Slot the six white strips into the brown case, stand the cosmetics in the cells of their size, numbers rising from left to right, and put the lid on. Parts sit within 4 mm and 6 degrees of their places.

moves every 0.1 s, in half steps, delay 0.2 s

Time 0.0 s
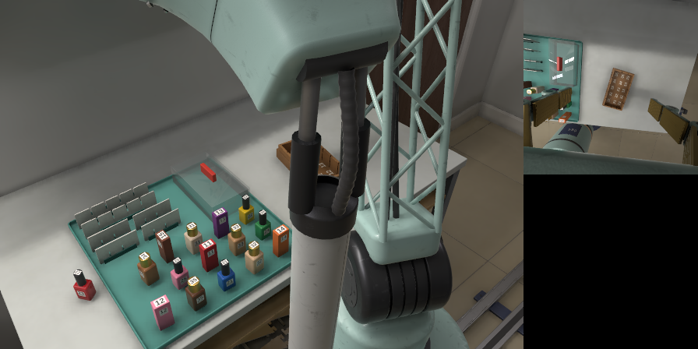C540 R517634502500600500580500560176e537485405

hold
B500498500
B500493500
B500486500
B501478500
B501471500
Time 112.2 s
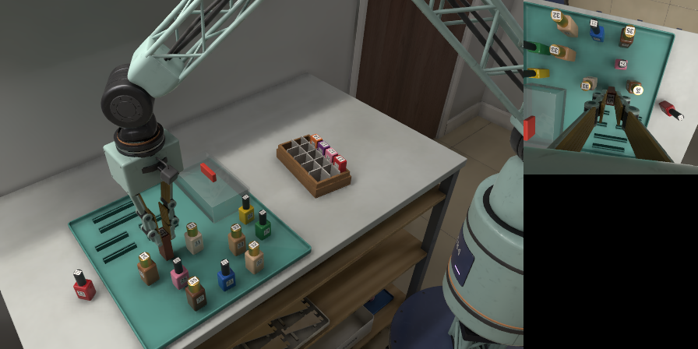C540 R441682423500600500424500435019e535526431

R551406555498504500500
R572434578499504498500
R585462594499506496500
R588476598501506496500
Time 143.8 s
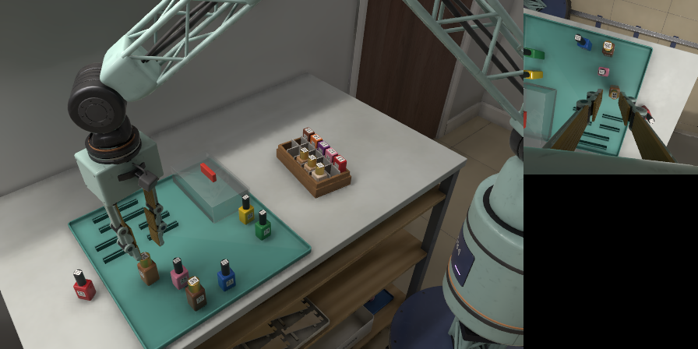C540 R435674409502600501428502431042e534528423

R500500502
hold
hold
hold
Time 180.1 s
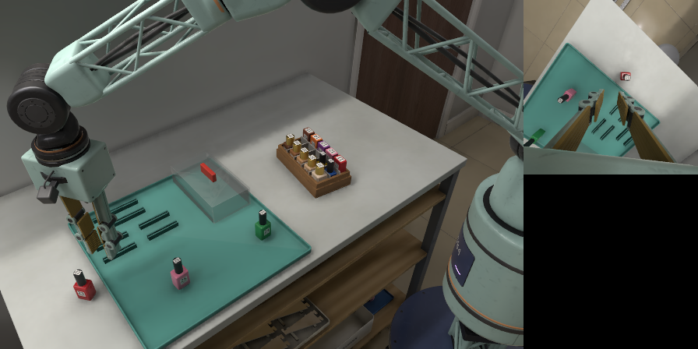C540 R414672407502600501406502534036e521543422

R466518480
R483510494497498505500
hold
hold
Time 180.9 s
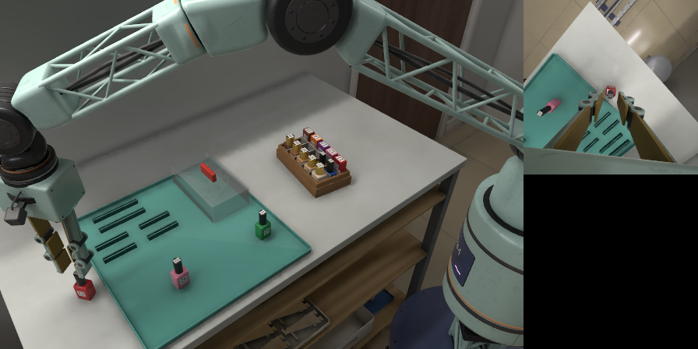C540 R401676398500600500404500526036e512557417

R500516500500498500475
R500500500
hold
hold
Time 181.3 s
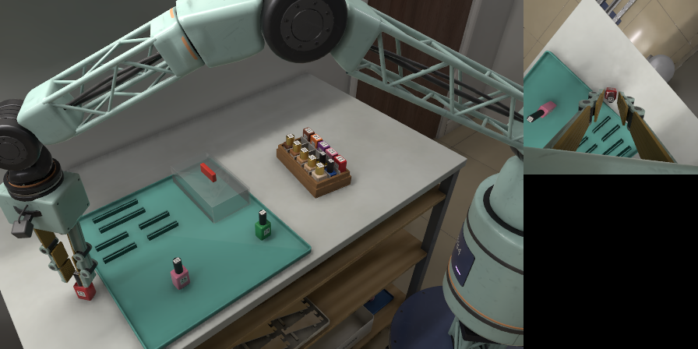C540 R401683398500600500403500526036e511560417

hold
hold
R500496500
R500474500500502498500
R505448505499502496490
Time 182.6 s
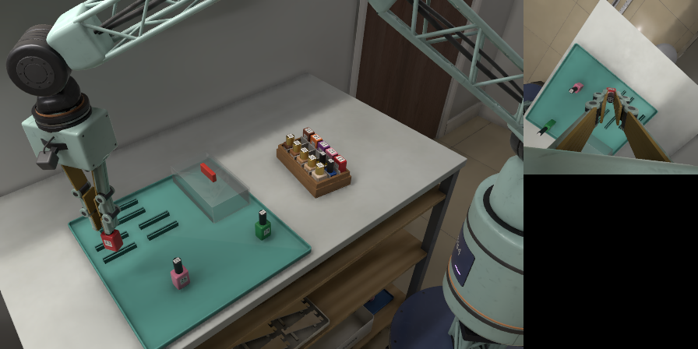C540 R420659414504600498407504537017e527534427

R602498583502518490500
R601500585502518490500
R602500583502518490500
R602500583503518488500
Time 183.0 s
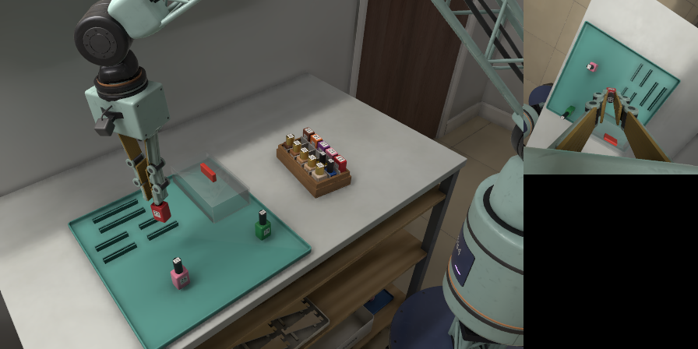C540 R442657432507600497414507551017e542519437

R604500584505518489500
R603500586504518491500
R603500586504518491500
R601500585504518491500
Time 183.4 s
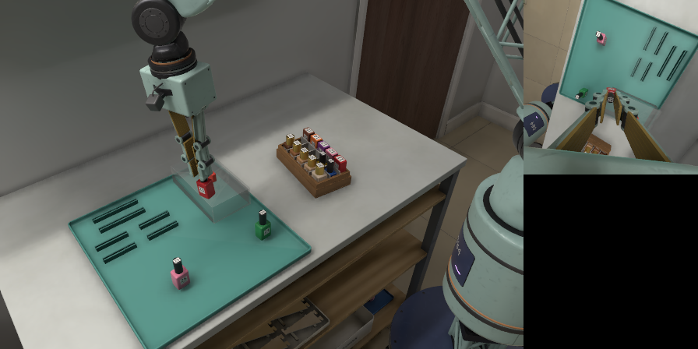C540 R462657448510599497421510561017e555509447

R602502583505518489500
R604500584505518489500
R601502585504518491500
R601502585504518491500
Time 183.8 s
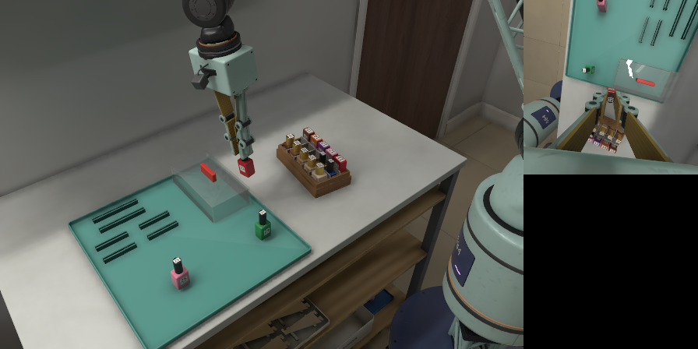C540 R487657469514599496433512573017e567502455

R601504585506518491500
R600506581507518489500
R590506572506516491500
R574510562506512493500
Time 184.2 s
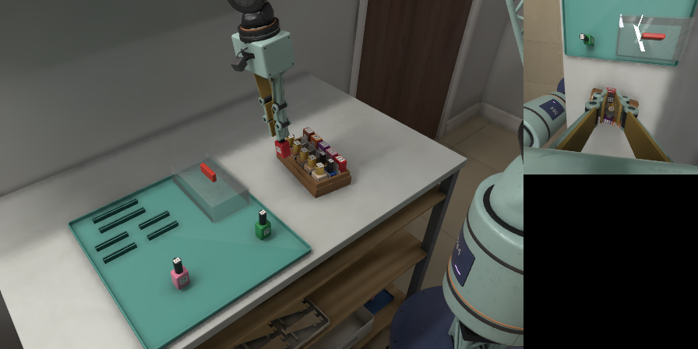C540 R509658487517598495444514582017e579497464

R551514545505508495500
R531516526
R514510511505502497500
hold
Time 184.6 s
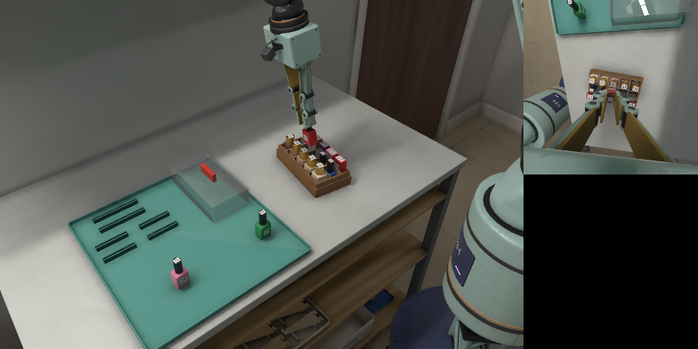C540 R525660501519598494453514587017e586495470

R500500500
hold
R500504500
R500520500
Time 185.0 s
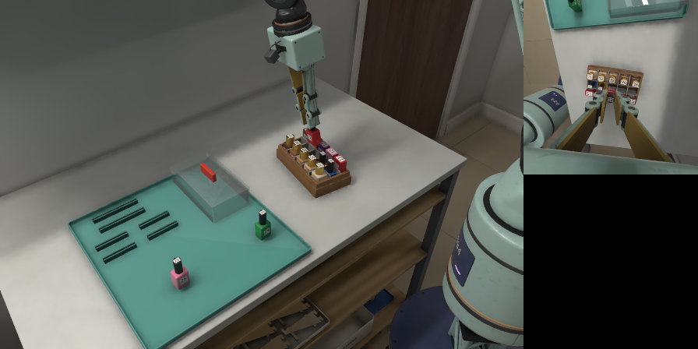C540 R527661502520598496454513588017e586495470

R502536500500502500500
R504538501
R504528499
R502516499
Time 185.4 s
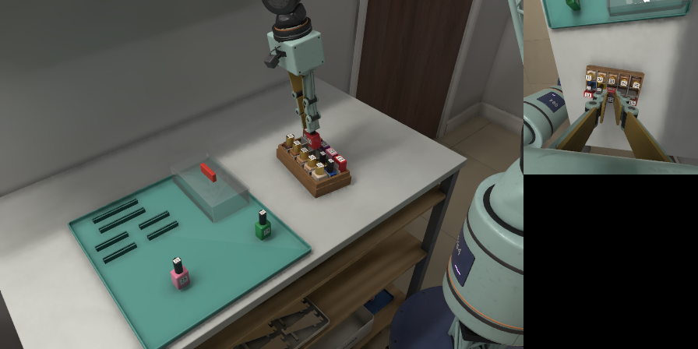C540 R527665502520598496455513588017e583496471

R498510500
R493506503
R491506502
R498506501501500502500
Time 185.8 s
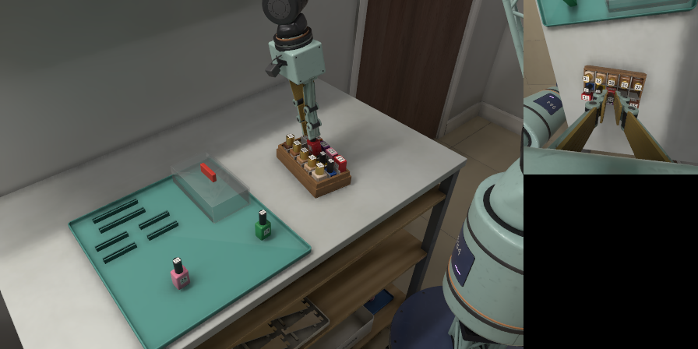C540 R527669502520598496455513588017e581498473

R506512499502500509500
R517522496503500521500
R526530494505500530500
R521534497504502526500
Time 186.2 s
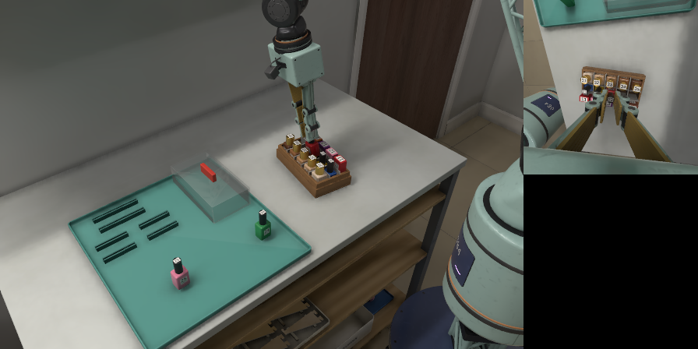C540 R527672502518598497455511588017e580498473

R513538499503500515500
R504534499501500504500
R500524498
hold
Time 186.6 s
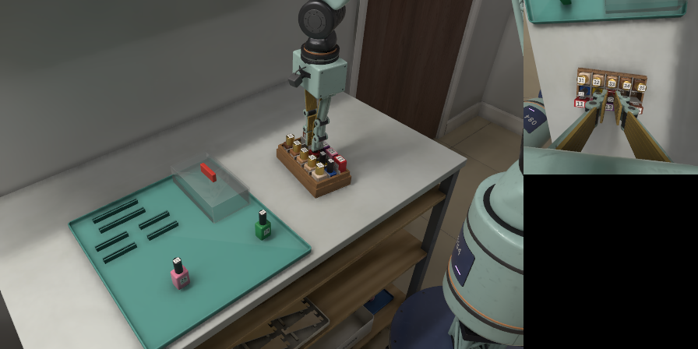C540 R531680502500600500454500589017e587495473

R500504500
hold
R500502500
R500502500500500500510
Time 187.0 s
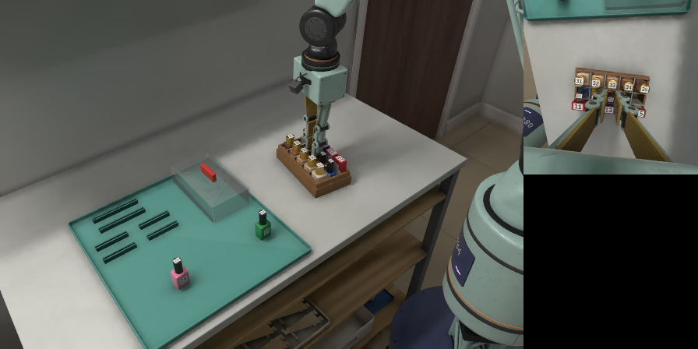C540 R531683501500600500454500589017e584496474

R500502500500500500508
hold
hold
R500496500
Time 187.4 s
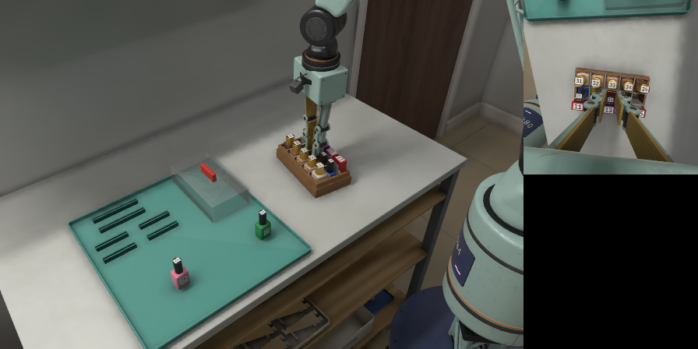C540 R531683502499600500454500589026e584496474

R500474500
R499450498
R493446486500508500500
R483460469500518498511
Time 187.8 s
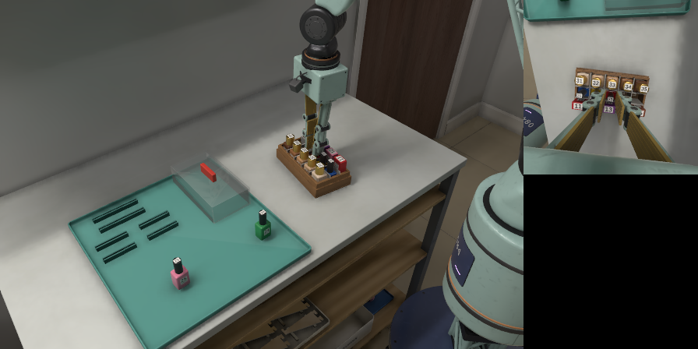C540 R531681502500600500454500589025e586495473

R466478443499536498500
R451492419498552500500
R445502409500556500500
R448502408498556501500
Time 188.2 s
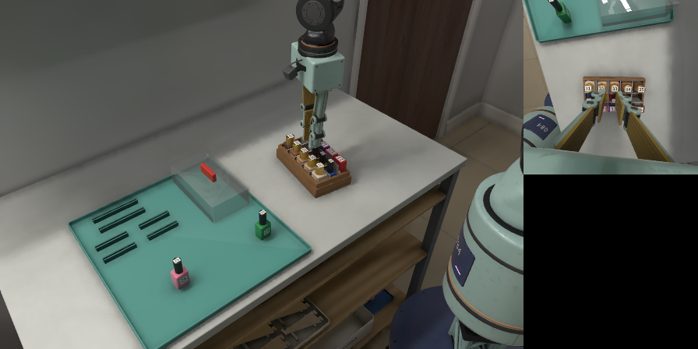C540 R527671495500600500468500595025e591492466

R446502407496558501500
R446500407495558503500
R446502405495556503500
R446502407495558503500
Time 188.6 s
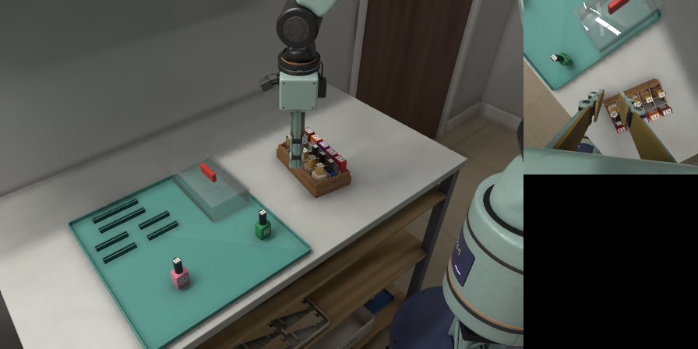C540 R515671475501600502512498599036e585493456

R444506405496558501500
R447508410495554503500
R453510419495550503500
R465514440495538503500
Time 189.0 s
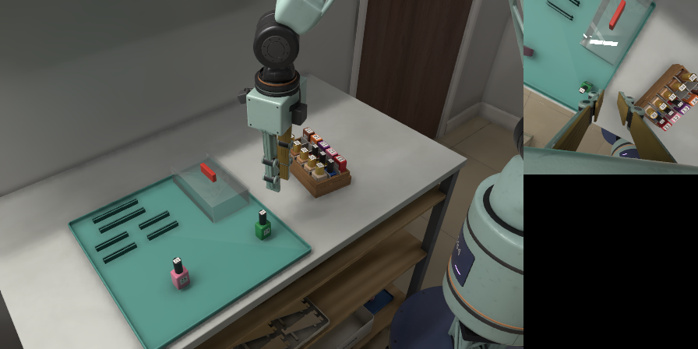C540 R505672457501600502549498587036e577496446

R476516462495524503500
R490512481495512503500
R497506493
hold
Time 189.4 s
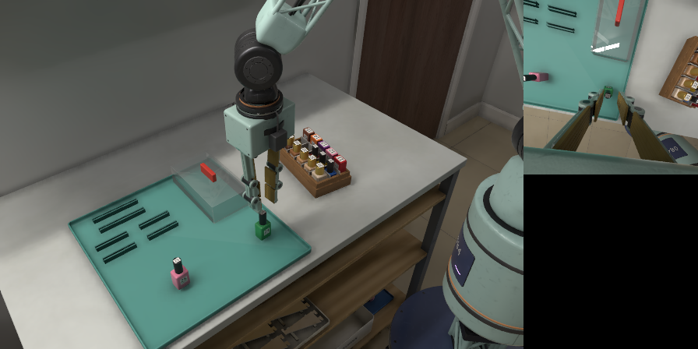C540 R496674441501600502574498567036e571499440

hold
R500526500
R498548500
R498542501
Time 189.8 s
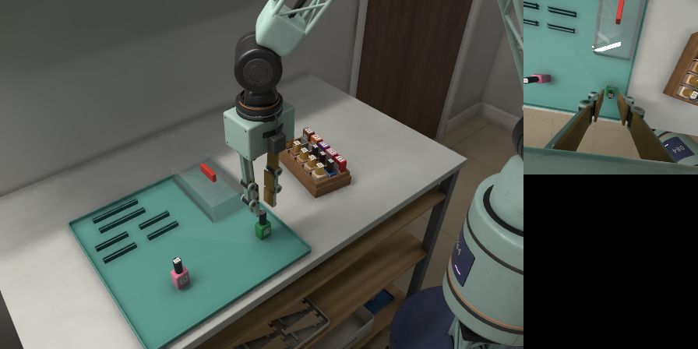C540 R495675439500600500577500564036e571499440

R500516500500500500475
R500502500
hold
hold
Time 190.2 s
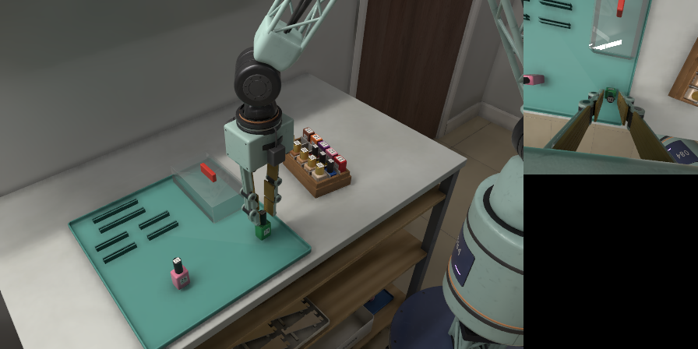C540 R495682439500600500576500564035e565503440

hold
hold
R500496500
R500474500499500496490
R503448505497496493500
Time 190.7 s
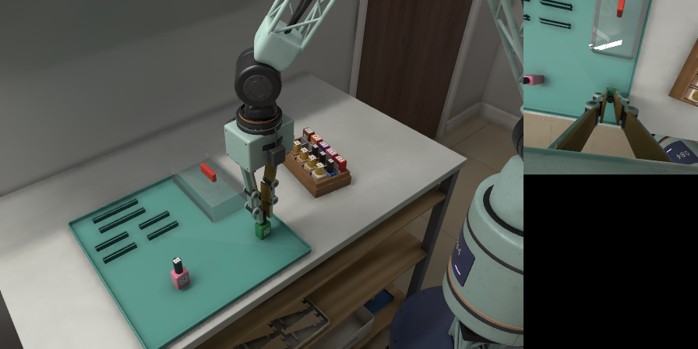C540 R495683439500600500576500564017e565503440

R511422525498486491500
R519410550498474489500
R529420577496458491500
R537444599494446490500
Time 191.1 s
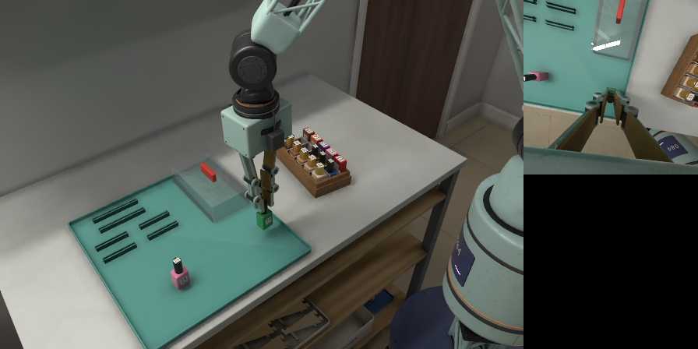C540 R496672442504600499573498568017e571499441

R542466610494442490500
R542480610496440491500
R544492611496440491500
R544500611496440491500
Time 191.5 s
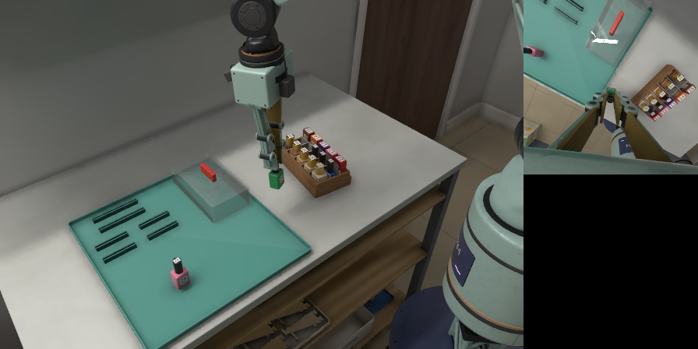C540 R504658461510599496543500590017e581494451

R544504613494440490500
R544504613494440492500
R541506608493442494500
R539510597495446497500
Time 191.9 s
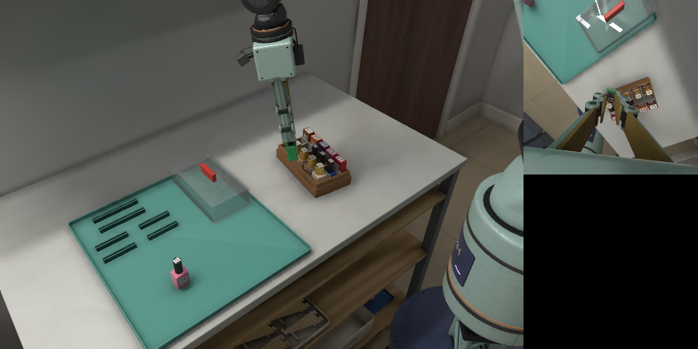C540 R513657486516599494499506600017e583495463

R533514580497454497500
R522516554500470500500
R511514531502482500500
hold
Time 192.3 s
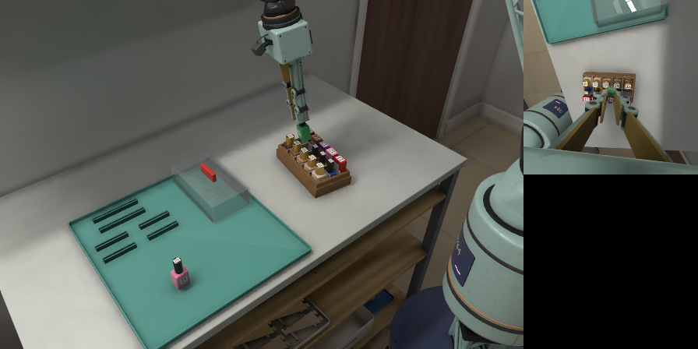C540 R520659505519598494464513592017e583497473

R500502502502498499500
hold
hold
R502520500
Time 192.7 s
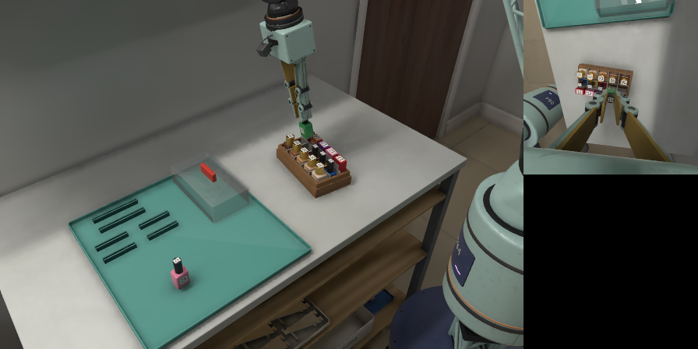C540 R522661510520598496454513588017e582497475

R502538500
R502540499
R504528499
R502516500
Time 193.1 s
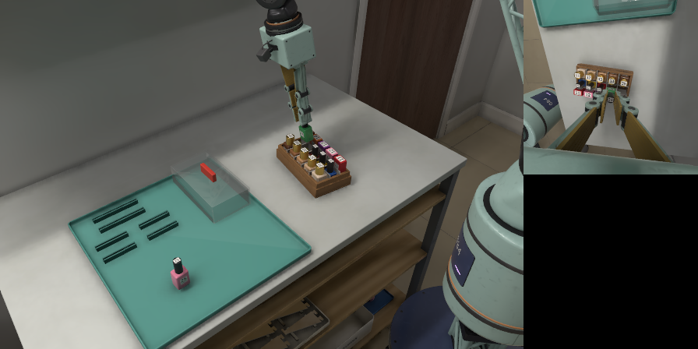C540 R522665511520598496454513588017e580499476

R500510500
R496506501
R491506502
R498506501501500502500
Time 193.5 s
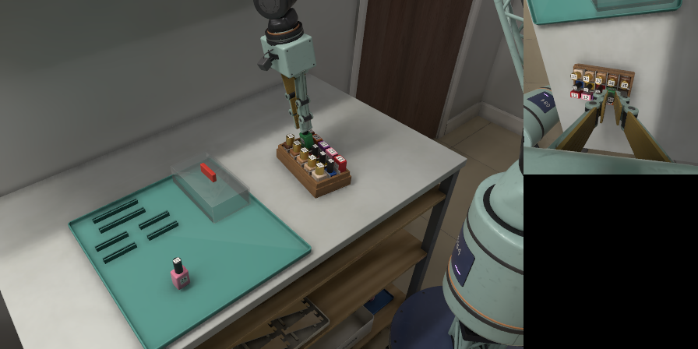C540 R523670510520598496454513588017e577500477

R506512499502500509500
R517520496503500521500
R524530495503500530500
R522534495504500526500
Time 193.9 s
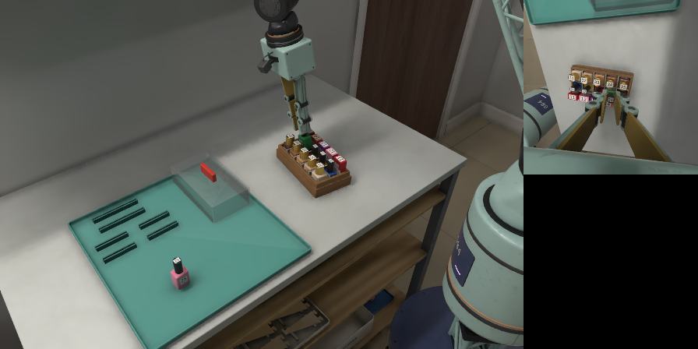C540 R522672510518598497454511588017e577500477

R513538499503500515500
R504534499501500504500
R500524498
R500512498
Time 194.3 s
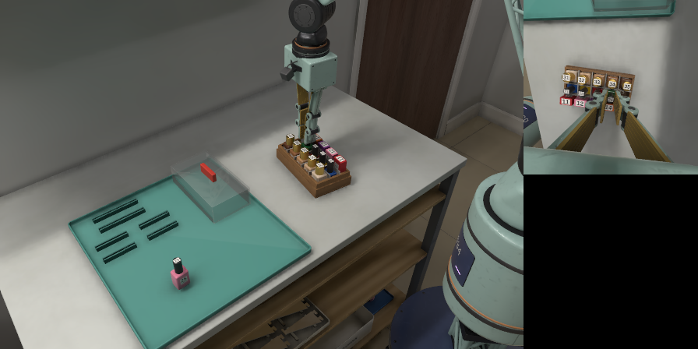C540 R527680510500600500453500588017e584497477

hold
hold
R500502500500500500510
R500502500500500500508
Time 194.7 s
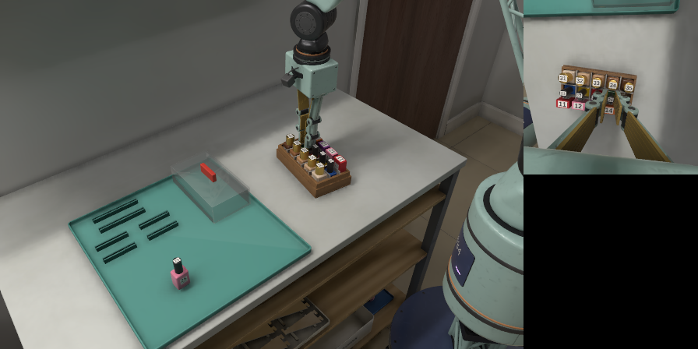C540 R527683510500600500453500588017e582498478

hold
hold
hold
hold
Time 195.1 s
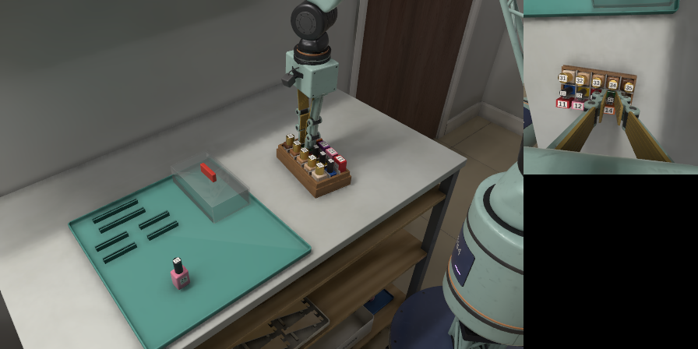C540 R527683510500600500452500588021e582498479

R500486500
R500460500
R496446493500504500500
R486452480500508500500
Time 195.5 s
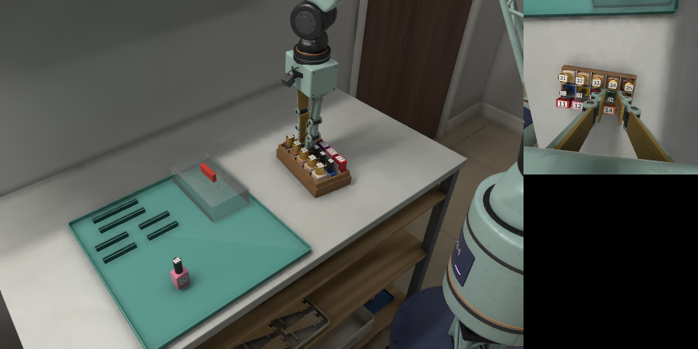C540 R527682510500600500452500588025e583498478

R467470457500514498511
R445486428500526500500
R430498406500534500500
R427502399498536500500
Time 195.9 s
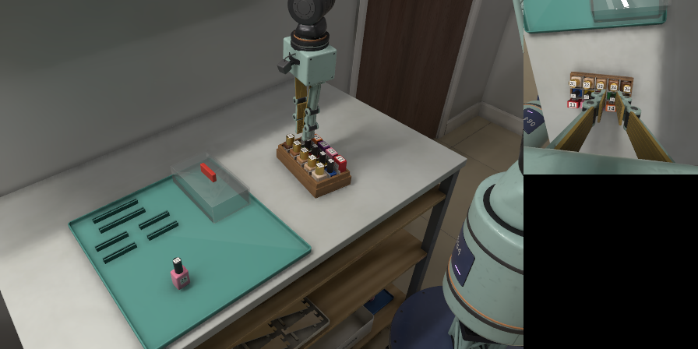C540 R523672505500600500458500591025e588494472

R424500396498536501500
R424500396495536503500
R422500396495536503500
R423504398495536503500
